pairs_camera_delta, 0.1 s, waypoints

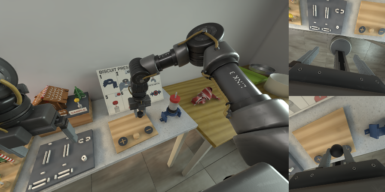R -25 105 622, 0 76 65, 96 -19 23, 36. L -257 131 290, 0 77 64, 95 -20 24, 110. Base. Camera 1440, 0 -77 -64

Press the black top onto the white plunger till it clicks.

R: position x=+50 y=-59 z=-23 rotation rx=-0.3 ry=+0.1 rz=-0.1 grip=-10 | L: position x=+1 y=-1 z=+0 rotation rx=+0.0 ry=+0.0 rz=+0.0 | base forward=+0 left=+0 turn_left=+0.0
